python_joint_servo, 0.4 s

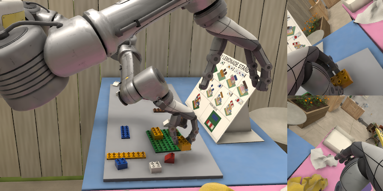R joints 62 73 -31 82 -107 81 -161, 690 -400 350, 0 0 -100, 100 0 0, 104, tips 9 -10 133, 25 112 135, 7 113 135, -11 113 131. L joints 78 10 -87 84 41 -87 109, 654 -146 75, 1 0 -100, -98 -22 -1, 25, tips 15 -31 134, 26 -72 135, 7 -72 135, -11 -46 60. Torso joints 696. Base. Camera 447 -998 538, 9 94 -34, 100 -8 2
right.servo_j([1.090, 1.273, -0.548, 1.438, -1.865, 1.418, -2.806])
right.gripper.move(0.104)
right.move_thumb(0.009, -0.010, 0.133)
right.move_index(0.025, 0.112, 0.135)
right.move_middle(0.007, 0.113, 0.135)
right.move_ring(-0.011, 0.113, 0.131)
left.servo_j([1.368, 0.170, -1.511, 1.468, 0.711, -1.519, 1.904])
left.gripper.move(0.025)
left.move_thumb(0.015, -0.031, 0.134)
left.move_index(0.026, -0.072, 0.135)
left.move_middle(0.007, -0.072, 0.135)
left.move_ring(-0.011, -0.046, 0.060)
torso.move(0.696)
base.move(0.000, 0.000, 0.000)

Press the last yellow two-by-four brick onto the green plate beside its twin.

right.servo_j([1.088, 1.274, -0.548, 1.437, -1.864, 1.415, -2.808])
left.servo_j([1.294, 0.374, -1.549, 1.815, 0.637, -1.556, 1.939])
left.gripper.move(0.011)
left.move_thumb(0.019, -0.065, 0.120)
left.move_index(0.024, -0.055, 0.130)
left.move_middle(0.006, -0.056, 0.128)
